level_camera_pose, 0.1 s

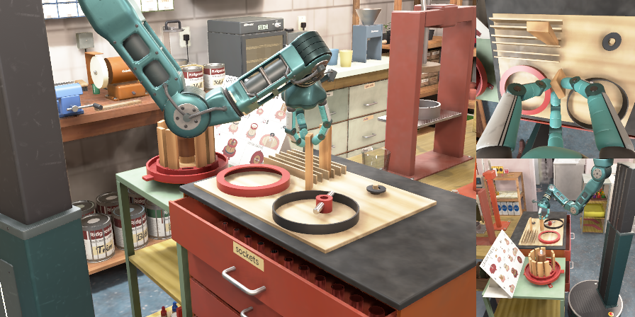R 142 345 1169, 9 97 24, 18 22 -96, 18, tips 0 -16 153, 17 10 153, -14 8 153. Base. Camera 481, -1 32 95, 100 4 0
R536586542509597524518522404018t500500500i500500500m500500500 B500500500

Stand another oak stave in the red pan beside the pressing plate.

R536586542509597524518522404013t500500499i498499498m504497500
